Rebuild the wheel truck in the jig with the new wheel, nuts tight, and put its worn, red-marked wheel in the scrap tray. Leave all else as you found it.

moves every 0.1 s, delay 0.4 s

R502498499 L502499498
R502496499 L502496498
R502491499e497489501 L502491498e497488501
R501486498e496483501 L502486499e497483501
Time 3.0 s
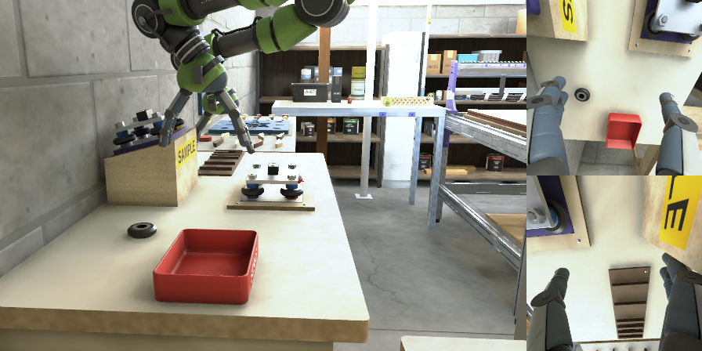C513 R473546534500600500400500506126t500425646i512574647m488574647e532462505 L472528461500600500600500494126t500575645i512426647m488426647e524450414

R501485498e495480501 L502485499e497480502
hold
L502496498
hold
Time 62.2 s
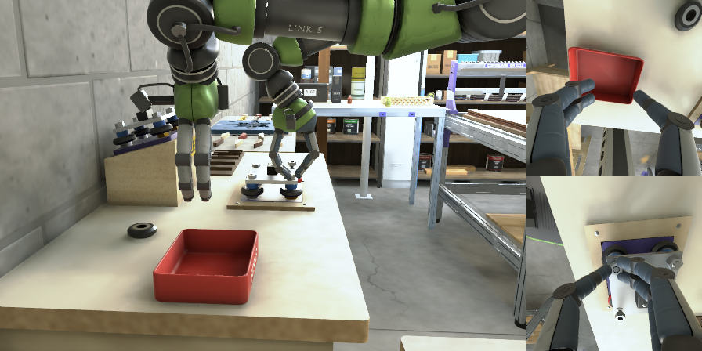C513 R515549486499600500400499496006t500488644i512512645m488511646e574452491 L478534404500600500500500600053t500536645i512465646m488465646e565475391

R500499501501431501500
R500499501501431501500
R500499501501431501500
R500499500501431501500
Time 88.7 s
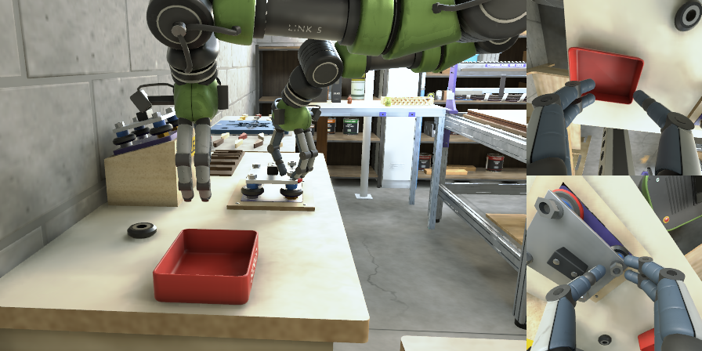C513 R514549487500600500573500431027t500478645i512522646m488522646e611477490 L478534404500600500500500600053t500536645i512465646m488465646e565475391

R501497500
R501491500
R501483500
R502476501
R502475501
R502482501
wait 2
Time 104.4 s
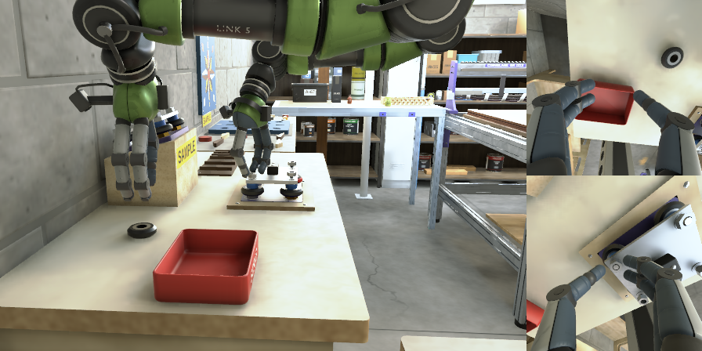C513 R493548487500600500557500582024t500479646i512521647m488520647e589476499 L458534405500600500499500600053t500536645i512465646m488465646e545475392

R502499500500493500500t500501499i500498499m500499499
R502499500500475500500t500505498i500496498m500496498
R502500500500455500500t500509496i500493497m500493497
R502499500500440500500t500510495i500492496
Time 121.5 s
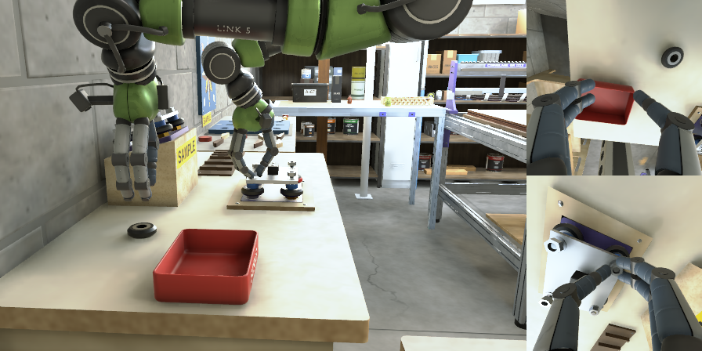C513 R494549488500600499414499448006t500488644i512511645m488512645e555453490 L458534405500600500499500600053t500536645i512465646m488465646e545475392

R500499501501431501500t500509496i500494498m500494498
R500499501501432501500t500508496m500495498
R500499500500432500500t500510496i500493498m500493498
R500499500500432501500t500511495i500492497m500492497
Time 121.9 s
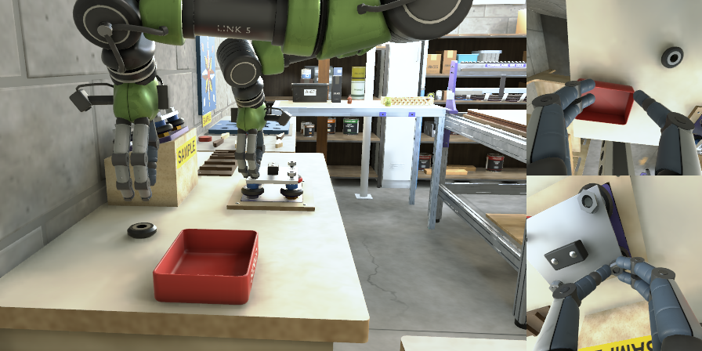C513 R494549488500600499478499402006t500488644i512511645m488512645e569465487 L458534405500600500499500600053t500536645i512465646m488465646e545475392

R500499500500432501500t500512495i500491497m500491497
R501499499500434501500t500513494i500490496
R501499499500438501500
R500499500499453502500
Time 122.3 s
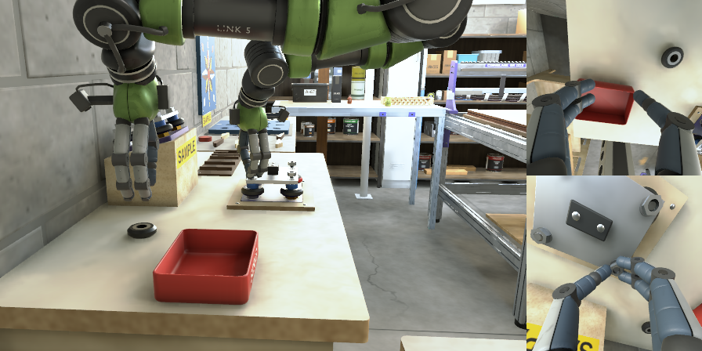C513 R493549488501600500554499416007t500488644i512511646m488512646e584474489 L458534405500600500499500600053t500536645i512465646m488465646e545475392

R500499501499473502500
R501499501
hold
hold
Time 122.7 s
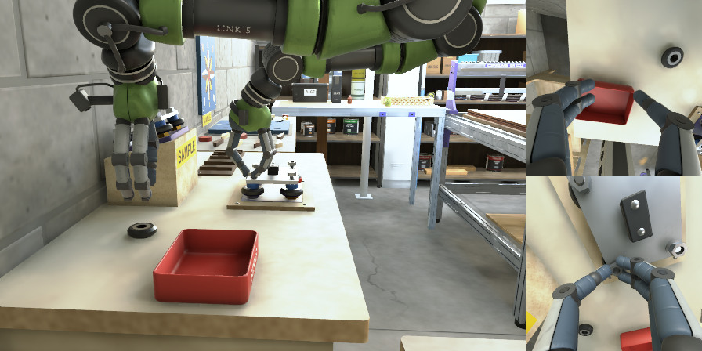C513 R493549488502600501597499477006t500488644i512511645m488512646e594478493 L458534405500600500499500600053t500536645i512465646m488465646e545475392

Rt500511496i500492497
R501499501500501500500t500505498i500496498m500496498
R501498501500503500500t500499500i500501500m500501500
R501498501500507500500t500498500i500502500m500502500
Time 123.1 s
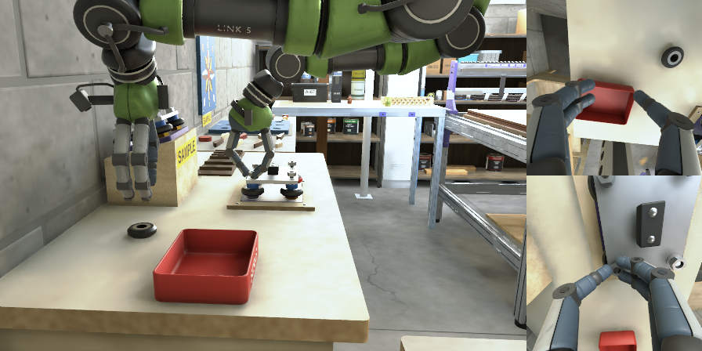C513 R493549488500600501600500492006t500488644i512511645m488512646e596479495 L458534404500600500499500600053t500536645i512465646m488465646e545475392

R502496501499522500500t500497500i500503500m500502500
R502495502499539500500t500497500i500503500m500503500
R502495502500554500500
R502497501501562500500
R501498501501566501500t500498500i500502500m500502500
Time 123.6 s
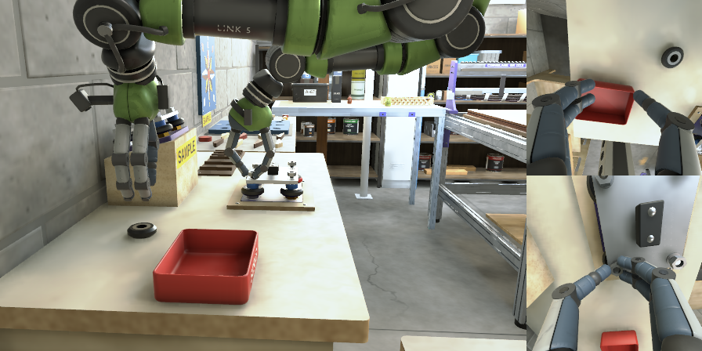C513 R493549488500600501599500489009t500487644i512513646m488514646e596479494 L458534405500600500499500600053t500536645i512465646m488465646e545475392

R501498501501568501500t500497500i500503500
R501498501501568501500t500497501
R502499501501568500500m500501500
R503499501500568500500t500498501i500501501
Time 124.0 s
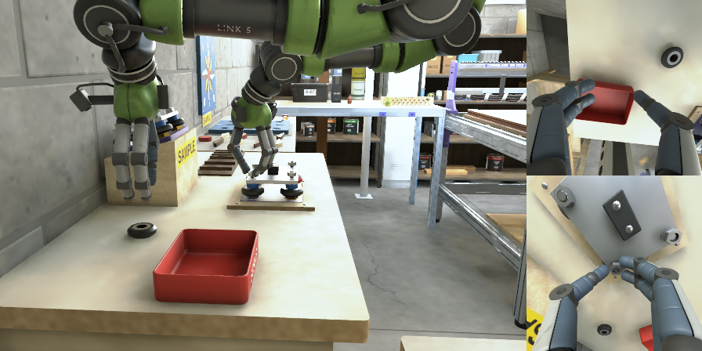C513 R494548488501600500580499440015t500484644i512516646m488517646e592477492 L458534405500600500499500600053t500536645i512465646m488465646e545475392

R503499501500568500500
R503498501500567500500
R503498500500567499500
R503498500500567499500
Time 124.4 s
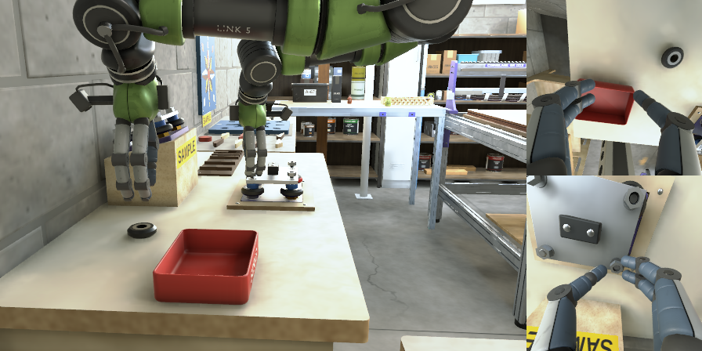C513 R494548488500600500514500401020t500481645i512518646m488518646e579471488 L458534405500600500499500600053t500536645i512465646m488465646e545475392

R503498500500568499500
R503498500500568500500
R503498500500568500500
R503498500500567500500
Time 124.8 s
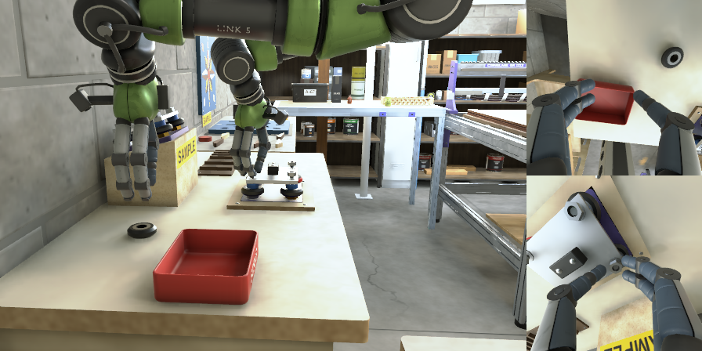C513 R494548488499600500439499421021t500480645i512519647m488518646e564461487 L458534405500600500499500600053t500536645i512465646m488465646e545475392

R503498499500567500500
R503498499499567500500
R502499499499568500500
R502499500499568500500
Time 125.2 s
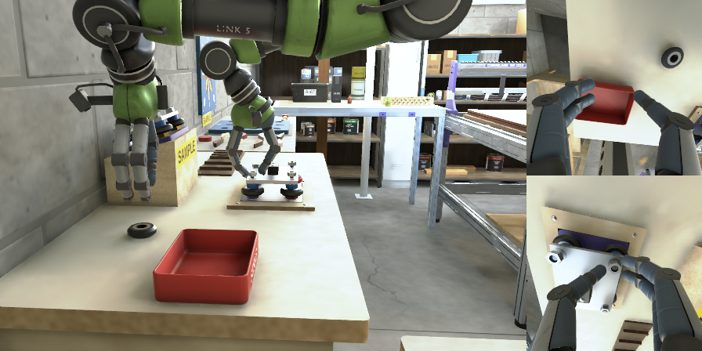C513 R494548488500600501401500488021t500480645i512519647m488518646e554452492 L458534405500600500499500600053t500536645i512465646m488465646e545475392

R501499500499568500500
R501499500499567501500
R501499500500567501500
R501499500500567501500
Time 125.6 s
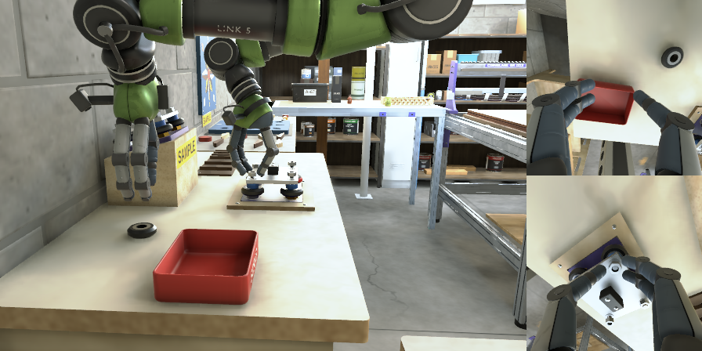C513 R494548487500600501421499562021t500480645i512519647m488518646e561459497 L458534405500600500499500600053t500536645i512465646m488465646e545475392

R501499500500568501500
R501499500499568501500
R500499501499567501500
R500499501500565501500
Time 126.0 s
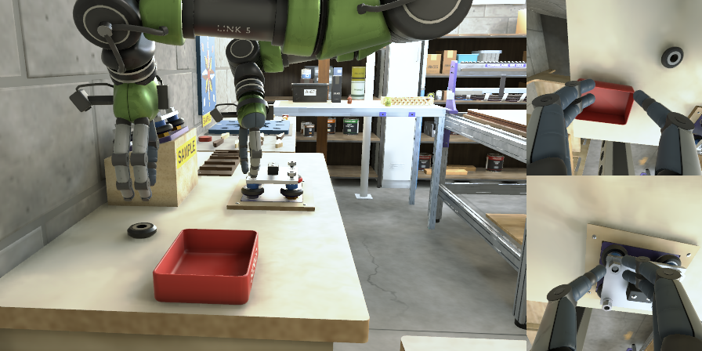C513 R494548487500600501489499599021t500480645i512519647m488518646e576470500 L458534405500600500499500600053t500536645i512465646m488465646e545475392

R500499501500562501500
R500499500500552502500
R499498499500533502500
R500499499
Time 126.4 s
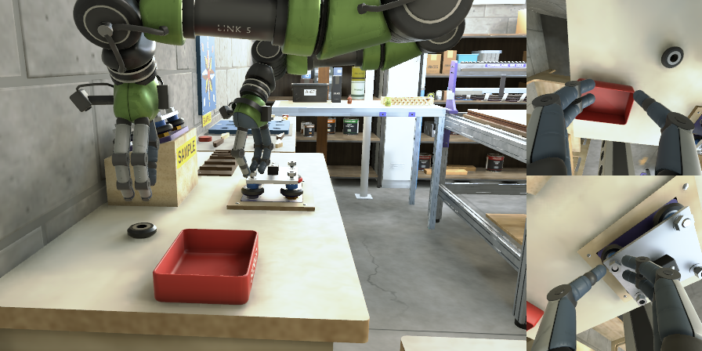C513 R494548488501600501563499578021t500480645i512519647m488518646e590477498 L458534405500600500499500600053t500536645i512465646m488465646e545475392

hold
hold
hold
R502502501500501500500t500503500i500496500m500498500
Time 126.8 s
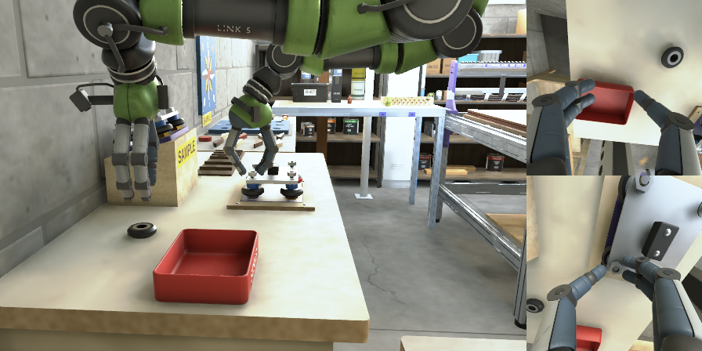C513 R493548488500600500596500526021t500480645i512519647m488518646e596479496 L458534405500600500499500600053t500536645i512465646m488465646e545475392

R502505501499502500500t500505500i500495500m500496500
Ri500494500
Rt500505500i500494500m500496500
R501500500500499500500t500505500m500496500
R501500500500495500500t500503499i500497499m500498500
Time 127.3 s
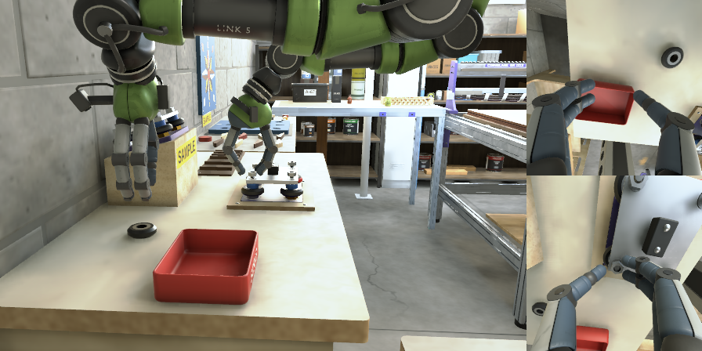C513 R493548488500600501597500523021t500480645i512518647m488518646e596479496 L458534405500600500499500600053t500536645i512465646m488465646e545475392

R502500500500478500500t500507497i500494497m500494498
R502500499500461500500t500512494i500490495m500490496
R502499499500445500500
R502499499500437500500t500513494i500491496m500490496
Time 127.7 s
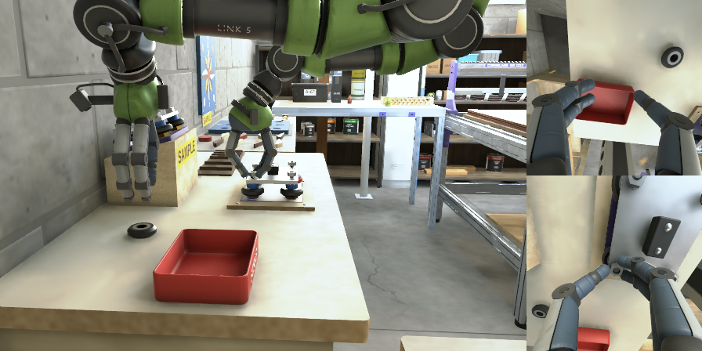C513 R493549488500600500598500521011t500486646i512513647m488515647e596479496 L458534405500600500499500600053t500536645i512465646m488465646e545475392

R503499499499433500500
R503498499499431500500m500490496
R504498500499431500500
R504498500499431500500
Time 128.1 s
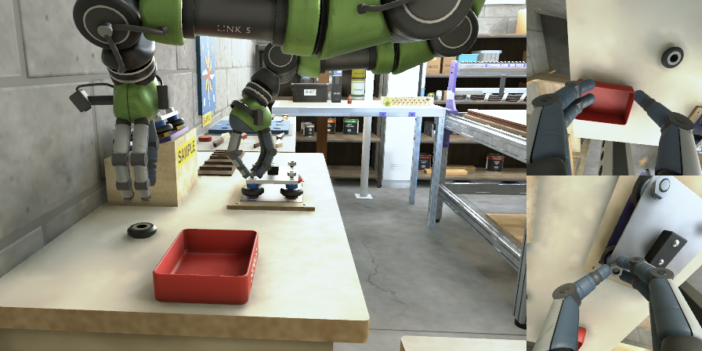C513 R493549487501600501584499554008t500487645i512511646m488514646e593478497 L458534405500600500499500600053t500536645i512465646m488465646e545475392

R504498501499431500500
R504498501499431499500
R504498502499431499500
R504498502500432499500
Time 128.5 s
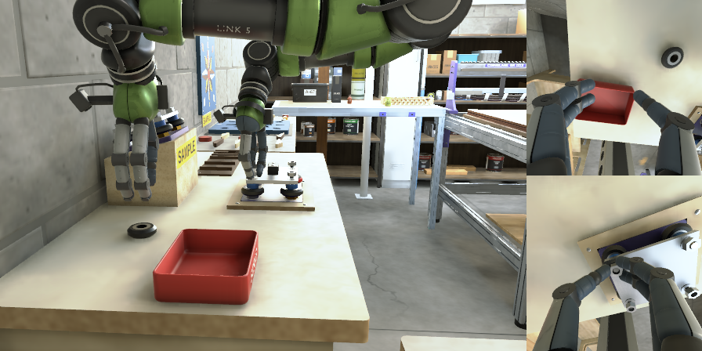C513 R494549487500600501520499598008t500487644i512511646m488514646e582473499 L458534405500600500499500600053t500536645i512465646m488465646e545475392

R503498502500432500500
R503498503500432500500
R503497503500431500500
R503497503500431500500
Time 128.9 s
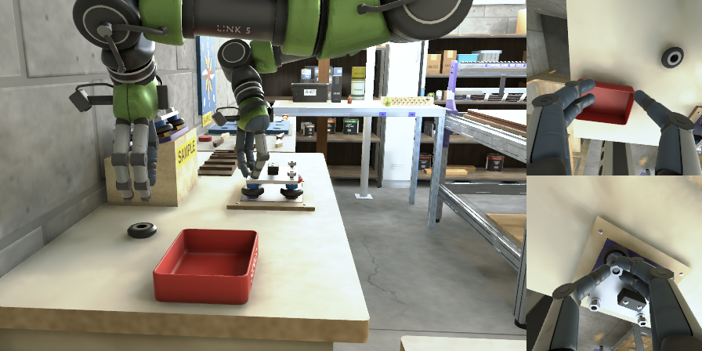C513 R494549487500600500443499582008t500487644i512511646m488513646e566463499 L458534404500600500499500600053t500536645i512465646m488465646e545475392

R502498503501431500500
R501498503501431499500
R501498503501431500500
R501497503501432500500
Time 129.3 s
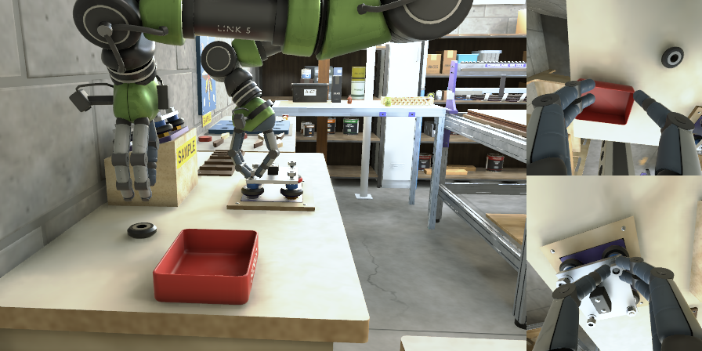C513 R494549487499600500401499517008t500487644i512511646m488513646e554452494 L458534404500600500499500600053t500536645i512465646m488465646e545475392

R501498503501432500500
R500498502501432500500
R500499501501431500500
R500499501501431500500
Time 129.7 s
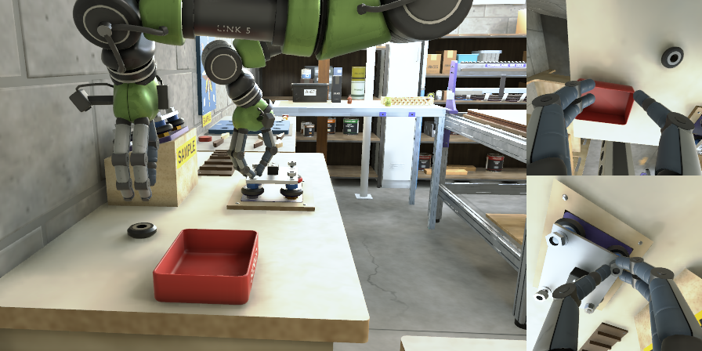C513 R494549488500600499420499440007t500487644i512511646m488513646e558456488 L458534405500600500499500600053t500536645i512465646m488465646e545475392

R500499501500431500500m500489495
R500499500500432500500
R500499501500448501500
R501500501501469501500
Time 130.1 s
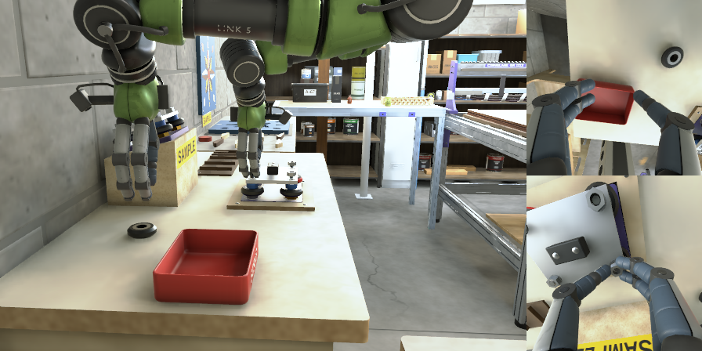C513 R494549488500600499487499401007t500488644i512511646m488514646e573467487 L458534405500600500499500600053t500536645i512465646m488465646e545475392

R501501501500488501500
hold
hold
hold
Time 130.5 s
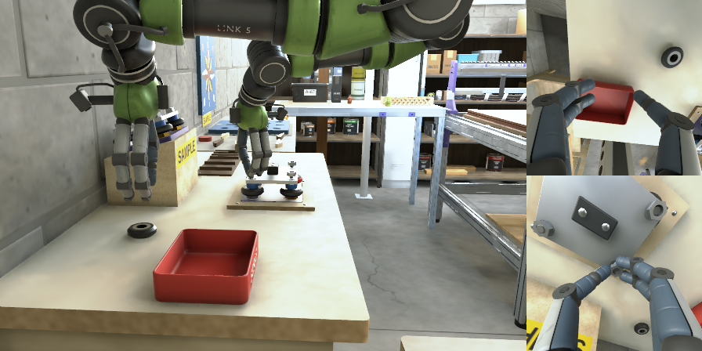C513 R493549488501600500560499420007t500488644i512511646m488514646e587475490 L458534405500600500499500600053t500536645i512465646m488465646e545475392

hold
Rt500507497i500495498m500492497
Rt500502499i500499499m500498499
Rt500499500i500501500m500501500
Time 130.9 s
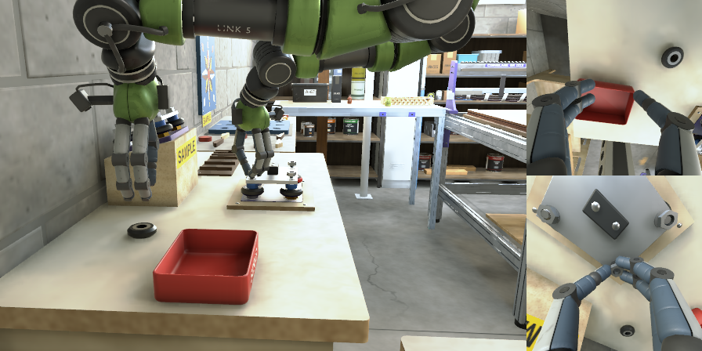C513 R493549489501600500568500427007t500488644i512511646m488514646e589476491 L458534404500600500499500600053t500536645i512465646m488465646e545475392

Rt500498500i500502500m500502500
Rt500497500i500503500m500503500
Rt500494500i500507500m500505500
Rt500493500i500509500m500506500
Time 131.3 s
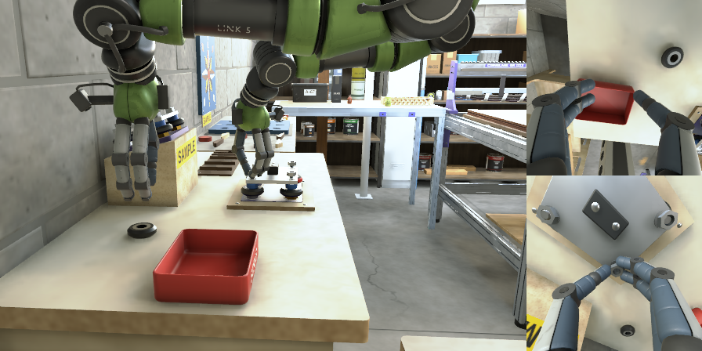C513 R493549489500600500568500426009t500487644i512511646m488515646e589476491 L458534405500600500499500600053t500536645i512465646m488465646e545475392

Rt500494501i500507501m500503501
hold
Rt500498501
hold
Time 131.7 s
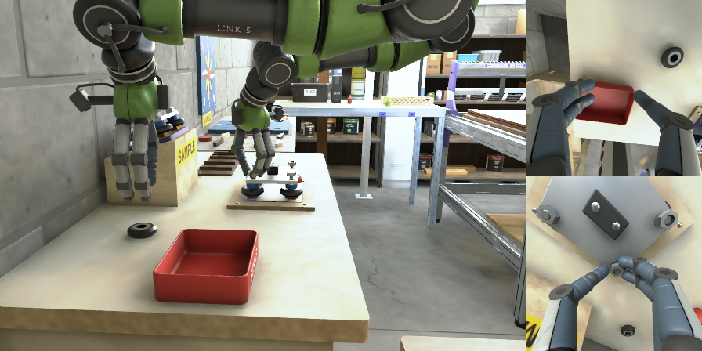C513 R493549489500600500568500426018t500483644i512516646m488519646e589476491 L458534405500600500499500600053t500536645i512465646m488465646e545475392

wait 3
R501497500
R501490500
R502484501500505500500
R502483505500521500500
R502486508500539500500
R501490511500555500500
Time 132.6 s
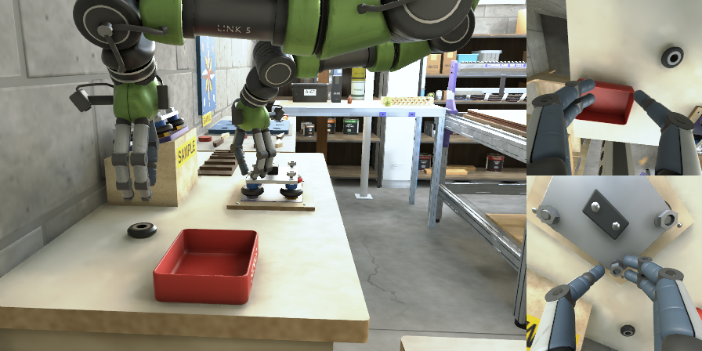C513 R493549489500600500568500426026t500478645i512521647m488521647e589476491 L458534405500600500499500600053t500536645i512465646m488465646e545475392

R501494511500562501500
R502496512500566502500
R503497512499567504500
R503497513498567507500
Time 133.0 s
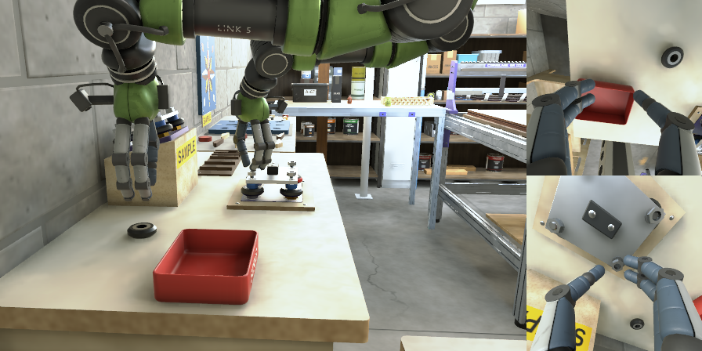C513 R494544490500600500552499415026t500478645i512521647m488521647e587475490 L459534405500600500499500600053t500536645i512465646m488465646e545475392

R503498513496567509500
R504499513494567510500
R504499513492567511500
R504499513490567511500
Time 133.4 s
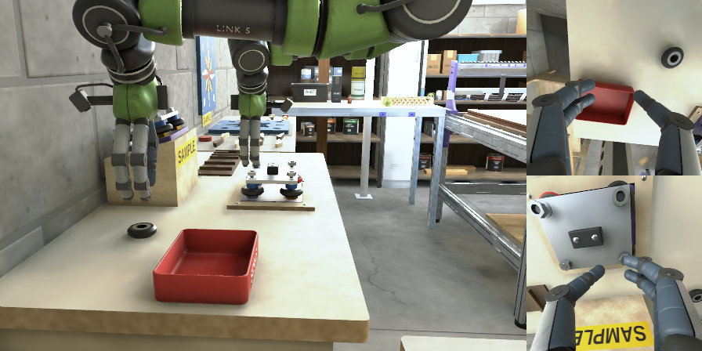C513 R494543493497600499480499402026t500478645i512521647m488521647e576469490 L458534404500600500499500600053t500536645i512465646m488465646e545475392

R503499513488566509500
R503499512487566503500
R501499512487566497500
R501499512488566492500
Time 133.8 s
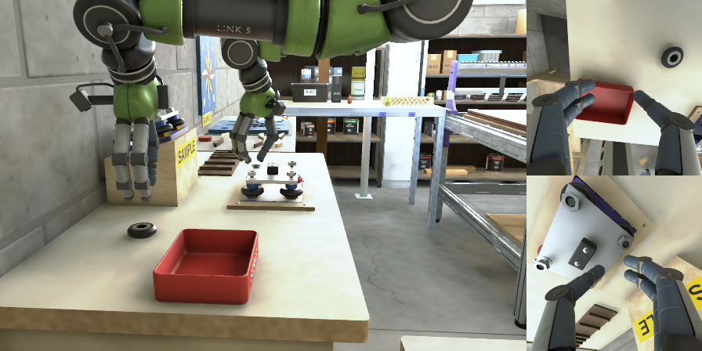C513 R494543497485599500417487445026t500478645i512521647m488521647e573468494 L458534405500600500499500600053t500536645i512465646m488465646e545475392

R501499512489567490500
R501499512491567490500
R502500512492567490500
R502500512494567490500
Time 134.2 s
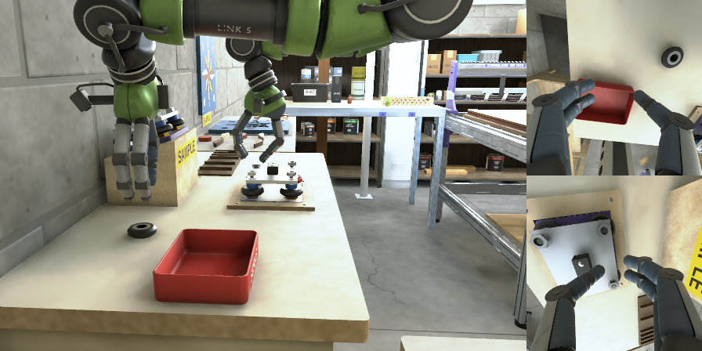C513 R494543501479598501404479520026t500478645i512521647m488521647e575469500 L459534405500600500499500600053t500536645i512465646m488465646e545475392

R503500512496567492500
R503500511497567495500
R503500510498566498500
R503500511499566500500
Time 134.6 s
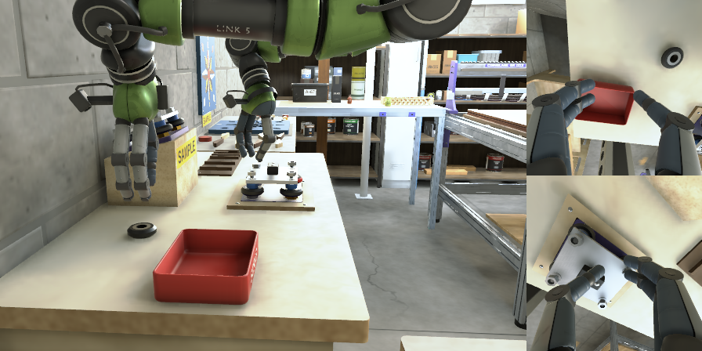C513 R494543505492600502446494584026t500478645i512521647m488521647e573468505 L458534405500600500499500600053t500536645i512465646m488465646e545475392

R503501511500566500500
R503503511500564501500
R502506510500556501500
R501512506500537501500
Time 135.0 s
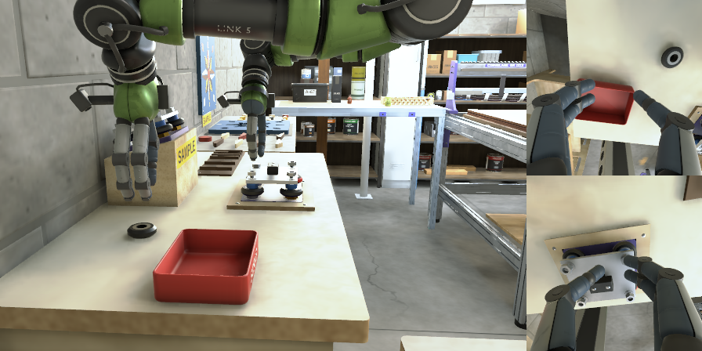C513 R495543509500600501521499598026t500478645i512521647m488521647e582473507 L458534405500600500499500600053t500536645i512465646m488465646e545475392

R501515503
R501512501
hold
hold
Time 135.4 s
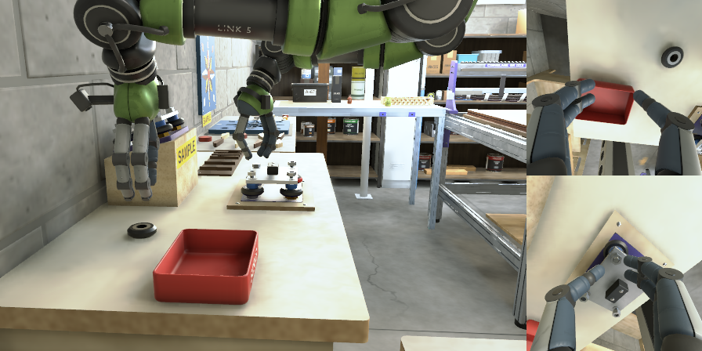C513 R495544513501600500582499557026t500478645i512521647m488521647e593478504 L459534405500600500499500600053t500536645i512465646m488465646e545475392

hold
hold
hold
hold
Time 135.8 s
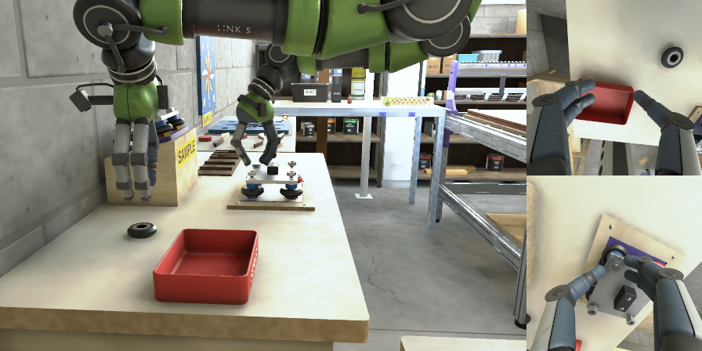C513 R495548514501600500590500544026t500478645i512521647m488521647e594478504 L458534405500600500499500600053t500536645i512465646m488465646e545475392

R501501500t500505500i500494500m500493500
R500502500500499501500t500504500i500498500m500498500
R500502500t500508498i500493498m500493498
R501501500t500502500i500497500m500496500
R501500500500499500500t500504500i500495500m500495500
Rt500502501m500496501
